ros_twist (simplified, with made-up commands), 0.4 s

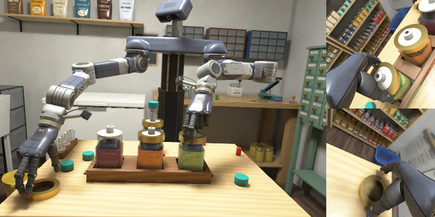R 700 -419 865, 0 0 -100, 97 -26 0, 96, tips 15 -12 123, 24 106 124, 6 107 125, -10 40 66, -21 39 59. L 580 13 964, 1 0 -100, -90 44 -1, 81, tips 16 1 126, 24 -95 125, 4 -95 125, -10 -42 56, -22 -42 51. Base. Camera 1277 -132 1187, -98 6 -19, 5 100 5

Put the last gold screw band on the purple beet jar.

right_twist: {linear: {x: 0.000, y: 0.000, z: 0.000}, angular: {x: 0.00, y: 0.00, z: 0.00}}
right_gripper: {position: 0.096}
right_thumb: {thumb_x: 0.000, thumb_y: 0.000, thumb_z: 0.000}
right_index: {index_x: 0.000, index_y: 0.000, index_z: 0.000}
right_middle: {middle_x: 0.000, middle_y: 0.000, middle_z: 0.000}
right_ring: {ring_x: 0.000, ring_y: 0.000, ring_z: 0.000}
right_little: {little_x: 0.000, little_y: 0.000, little_z: 0.000}
left_twist: {linear: {x: -0.001, y: 0.000, z: -0.001}, angular: {x: 0.01, y: 0.02, z: -1.07}}
left_gripper: {position: 0.065}
left_thumb: {thumb_x: -0.005, thumb_y: 0.002, thumb_z: 0.000}
left_index: {index_x: 0.000, index_y: 0.000, index_z: 0.000}
left_middle: {middle_x: 0.000, middle_y: 0.000, middle_z: 0.000}
left_ring: {ring_x: -0.002, ring_y: -0.004, ring_z: -0.001}
left_little: {little_x: 0.000, little_y: 0.000, little_z: 0.000}
cmd_vel: {linear: {x: 0.000, y: 0.000}, angular: {z: 0.000}}
